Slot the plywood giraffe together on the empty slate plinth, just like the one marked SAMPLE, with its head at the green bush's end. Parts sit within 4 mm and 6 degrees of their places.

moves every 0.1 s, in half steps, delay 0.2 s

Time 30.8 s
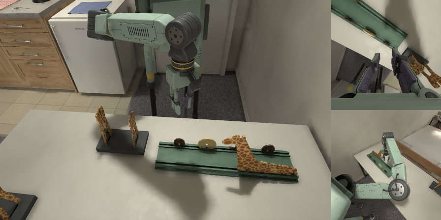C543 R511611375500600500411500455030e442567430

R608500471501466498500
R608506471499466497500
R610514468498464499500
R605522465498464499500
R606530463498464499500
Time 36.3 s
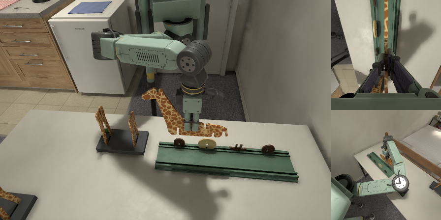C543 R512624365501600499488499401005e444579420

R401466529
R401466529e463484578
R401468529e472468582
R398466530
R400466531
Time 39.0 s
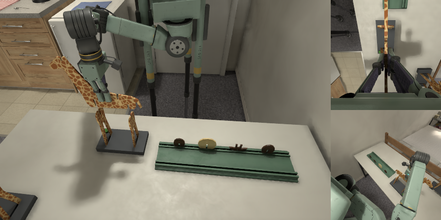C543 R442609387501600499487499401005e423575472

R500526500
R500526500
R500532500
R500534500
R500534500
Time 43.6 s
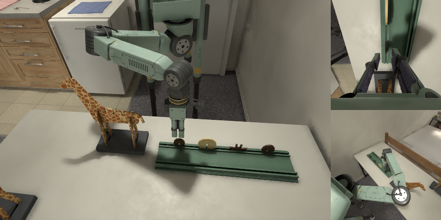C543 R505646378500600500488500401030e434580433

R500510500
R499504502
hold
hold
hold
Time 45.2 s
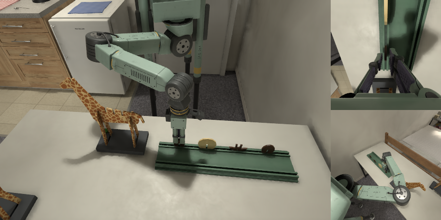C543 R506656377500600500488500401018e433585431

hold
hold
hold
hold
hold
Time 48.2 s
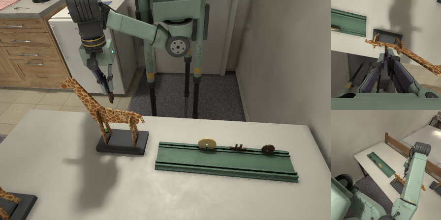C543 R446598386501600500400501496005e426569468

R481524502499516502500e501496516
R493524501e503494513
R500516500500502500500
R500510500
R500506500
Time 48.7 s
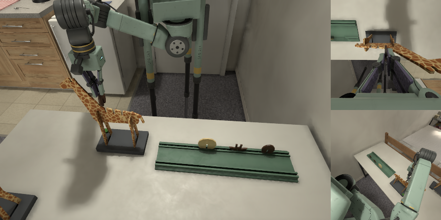C543 R439603387500600500401500512005e426569472

hold
hold
hold
R501510498
R503520499499500502500
R502526501
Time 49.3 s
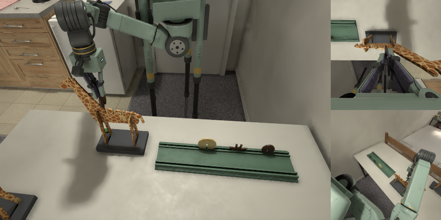C543 R439604387500600500401500512005e425570472

R500526500
R498530499
R500532500
R500532500
R500530500
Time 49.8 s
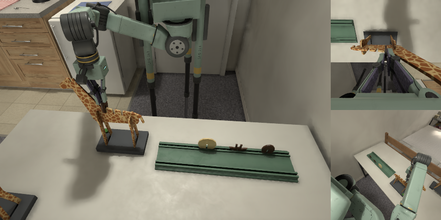C543 R439611387499600500401499512005e424573473

R500526500
R500520500
R500514500
R500508500
R500504500
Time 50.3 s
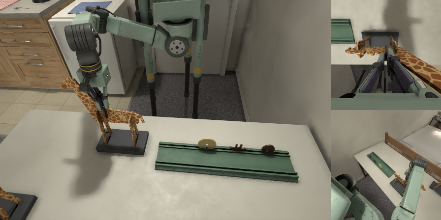C543 R439618387499600500401499512005e423576474

hold
hold
R500502500500500500510
R500502500500500500508
hold
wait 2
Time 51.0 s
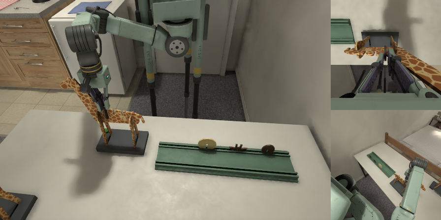C543 R439619387499600500401499512012e423576474

hold
R504486500500498500500
R514472498500492500500
R536474495500482500500
R558486491500474500516
R575498488500468500500
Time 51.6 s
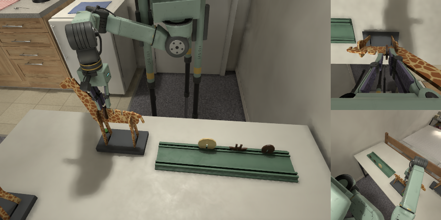C543 R440616387499600500401499510014e423575474

R584504488500464500500
R586510489500462500500
R586514489500462500500
R584514488501462498500
R586516489501462498500
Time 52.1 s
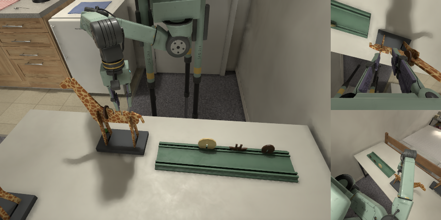C543 R459615384499600500402499480030e424574465

R584518488501462498500
R584520488498462499500
R584522488498462499500
R583522490501464498500
R584524488501462498500
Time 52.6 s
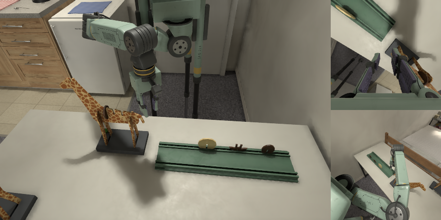C543 R482620381499600499415499447030e427576451

R584526488501462498500
R583526490500462500500
R581528489498462499500
R581530489498462499500
R581534489501462498500
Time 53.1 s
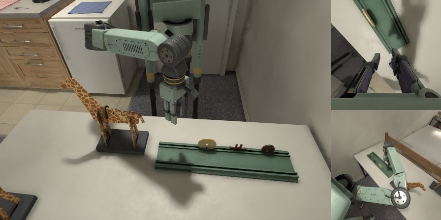C543 R504626378499600500438500422030e434578434

R579538490501462498500
R574542490500462500500
R563542491498466499500
R553542493498470499500
R533538496498478499500
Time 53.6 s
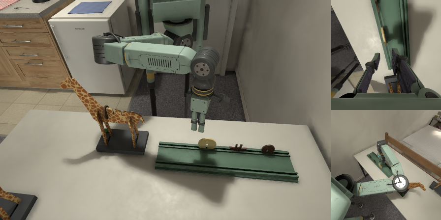C543 R525636375500600500469500405030e445582417

R519532498499484497500
R507526499501490498500
R501516498500496500500
R500510500
hold
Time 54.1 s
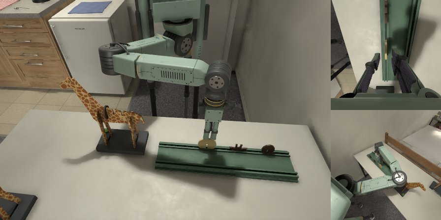C543 R534645374500600500488500401030e451588410

hold
hold
R497512501
R496524500500500500488
R496528500
R498524499
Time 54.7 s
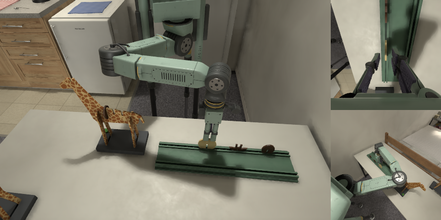C543 R533647374500600500488500401030e450589410

R500516500
R502508501
hold
R500502500
R498500499500500500482
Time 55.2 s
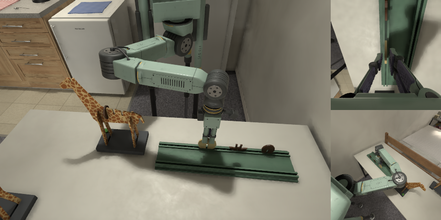C543 R533653374500600500488500401018e450591410

hold
R500500500
hold
hold
hold
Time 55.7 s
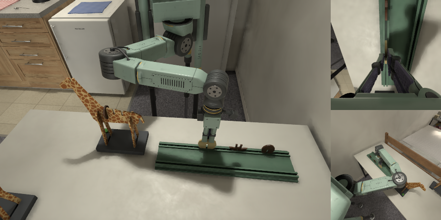C543 R533653374500600500488500401005e450591410

hold
hold
R500480500500502500500
R497460501500506500500
R486444502500516500500
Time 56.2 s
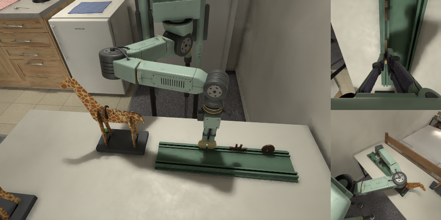C543 R533653374500600500488500401005e450591410

R470442503500526500500
R454442506501532498500
R442442509501536498500
R433444509502538501500
R428446509502538501500
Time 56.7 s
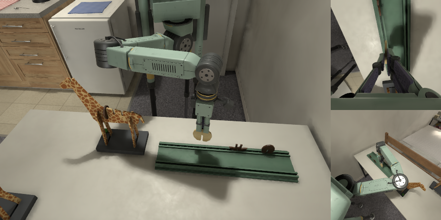C543 R526638375501600499468500405005e446584416

R426450510502538501500
R428454511500538500500
R426454510502540501500
R423456511501538503500
R424458509501538503500
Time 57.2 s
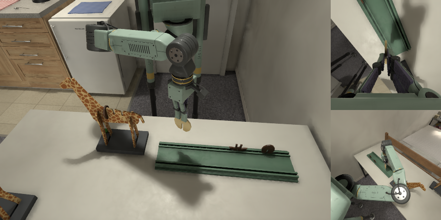C543 R506624378501600499437500423005e436577431

R423460511500538500500
R421460510500538500500
R423462511502538501500
R421464510502538501500
R419464511500538500500
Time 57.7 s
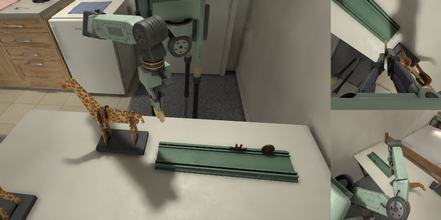C543 R486613381501600499414500449005e430572448

R419466511500538500500
R420468512502538501500
R419470511501538503500e494496535
R419472511499536502500e490508529
R423478511500534500500e494506526
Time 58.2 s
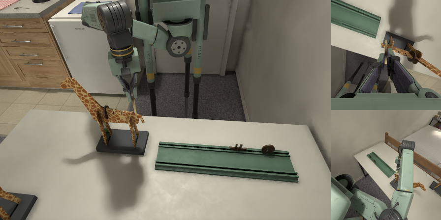C543 R464604384501600500402501483005e427569462

R436486508502530501500e497498523
R453498505501524503500
R467506504499516502500
R483514503500508500500
R495514502
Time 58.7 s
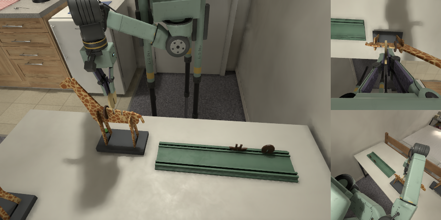C543 R447600386500600500401500510005e426569468

R500510500
R500506500
hold
hold
hold
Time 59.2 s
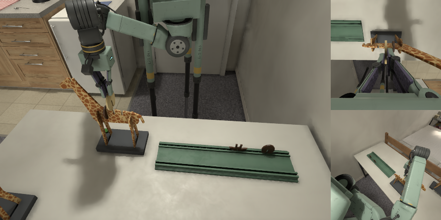C543 R446603387501600500401501512005e425571470

R503506499499500502500
R503514499
R501524498
R500528500
R500530500
R500532500
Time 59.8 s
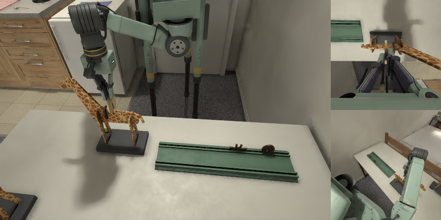C543 R446606386500600500401500512005e425572470

R500534500
R500534500
R500530500
R500526500
R500520500
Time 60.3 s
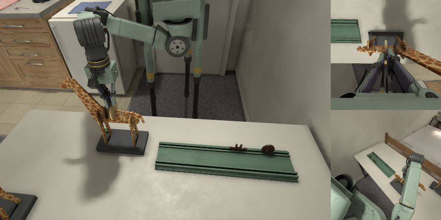C543 R446615386500600500401500512005e423576471

R500514500
R500510500
R500506500
hold
hold
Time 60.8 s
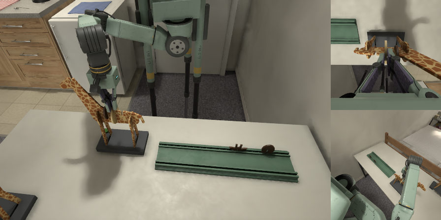C543 R446619386500600499401500512005e422578471

R500502500500500500510
R500502500500500500508
hold
hold
hold
hold
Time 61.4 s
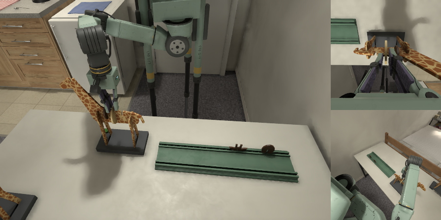C543 R446620386500600499401500512014e422578472

R504482500
R514466498500496500500
R541472494500486500500
R570490490500478500516
R593504488502472501500
R605510487500468500500
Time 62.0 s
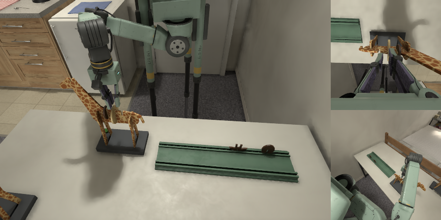C543 R450615386500600499400500508014e423576470

R610514486500466500500
R607516486500468500500
R606516486501468498500
R607518486499468497500
R605520487499468497500
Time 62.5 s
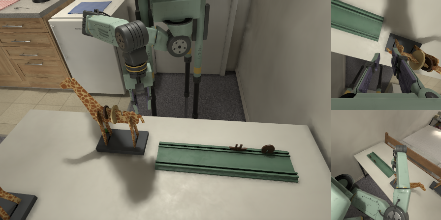C543 R477618382499600500402499480030e426574455

R606520486500468500500
R606522486500468500500
R606522486501468498500
R605522487499468497500
R605522487498468499500
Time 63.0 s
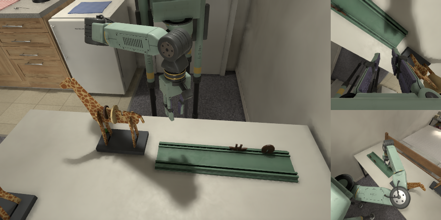C543 R505623378499600500412499452030e435574434

R603524486498468499500
R603524486501468498500
R603526486501468498500
R603526486498468499500
R603526486498468499500
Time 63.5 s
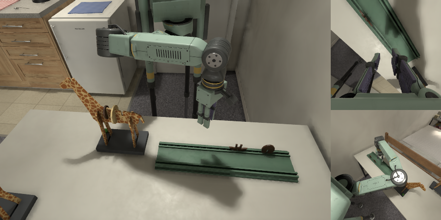C543 R533629375500600500430500428030e452575414

R603526486499468497500
R603528486499468497500
R603530486498468499500
R605532487498466499500
R600534487498468499500
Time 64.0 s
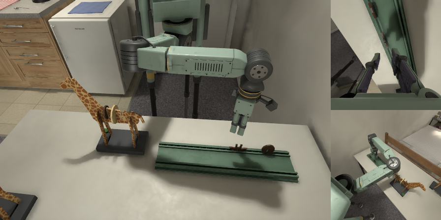C543 R560636371500600500454500411030e474579398

R591532487499472497500
R575530488499476497500
R558530491498480499500
R539526493498486499500
R520520496498492499500
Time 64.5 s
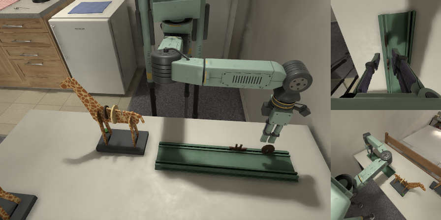C543 R585645368500600501480501402030e498585390

R504516497
R500510500
hold
hold
hold
